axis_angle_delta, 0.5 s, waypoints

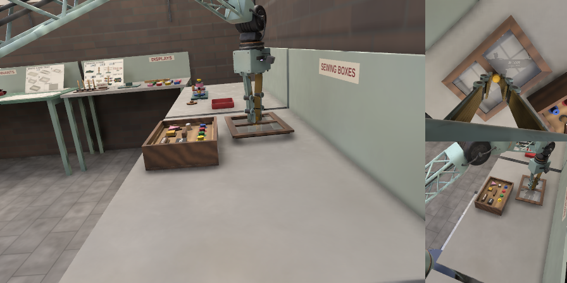R 843 -656 61, 0 0 -100, -70 72 0, 24. Base. Camera -251 -519 328, 95 3 -31, 0 -100 -9

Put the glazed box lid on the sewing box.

position: -3.4 5.0 9.1; rotation: 0.21 -0.14 -0.97 1.1; gripper: 0.0
base: 0.0 0.0 0.0
